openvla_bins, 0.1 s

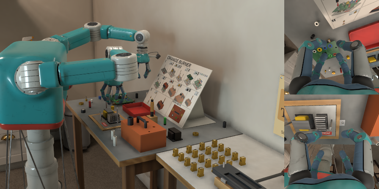R -133 24 1614, -6 95 32, -35 28 -90, 60, tips 0 -37 123, 37 0 123, 0 37 123, -37 0 123. L 0 -105 1950, 0 96 29, 75 19 -63, 34, tips 0 24 123, 24 0 123, 0 -24 123, -24 0 123. Base. Camera 638, 0 -95 -30

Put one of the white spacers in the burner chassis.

129 136 113 128 130 128 123 128 128 128 128 128 128 128 128 128 128 128 128 128 128 128 128 128 128 69 128 128 128 128 128 128 128 128 128 128 128 128 128 128 128
